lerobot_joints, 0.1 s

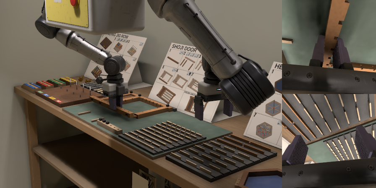R joints 14 47 -51 128 39 -95 -15, 304 -220 153, 0 0 -100, -96 26 0, 94. L joints 17 61 -69 113 40 -64 -32, 282 320 50, 0 0 -100, 100 0 0, 19. Torso joints 625. Base. Camera -652 -1125 581, 57 78 -27, 80 -59 -1
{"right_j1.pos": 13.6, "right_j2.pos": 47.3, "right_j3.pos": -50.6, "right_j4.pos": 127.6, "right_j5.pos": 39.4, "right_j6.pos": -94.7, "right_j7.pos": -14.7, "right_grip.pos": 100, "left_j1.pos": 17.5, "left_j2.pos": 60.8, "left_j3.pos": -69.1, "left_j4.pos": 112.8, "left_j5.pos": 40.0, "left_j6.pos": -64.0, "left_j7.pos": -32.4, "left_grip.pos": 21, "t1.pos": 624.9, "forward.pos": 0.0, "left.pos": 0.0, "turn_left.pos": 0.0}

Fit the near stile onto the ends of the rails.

{"right_j1.pos": 13.6, "right_j2.pos": 47.3, "right_j3.pos": -50.6, "right_j4.pos": 127.6, "right_j5.pos": 39.4, "right_j6.pos": -94.7, "right_j7.pos": -14.7, "right_grip.pos": 100, "left_j1.pos": 17.3, "left_j2.pos": 60.3, "left_j3.pos": -69.2, "left_j4.pos": 111.6, "left_j5.pos": 39.7, "left_j6.pos": -63.5, "left_j7.pos": -32.7, "left_grip.pos": 1, "t1.pos": 624.9, "forward.pos": 0.0, "left.pos": 0.0, "turn_left.pos": 0.0}
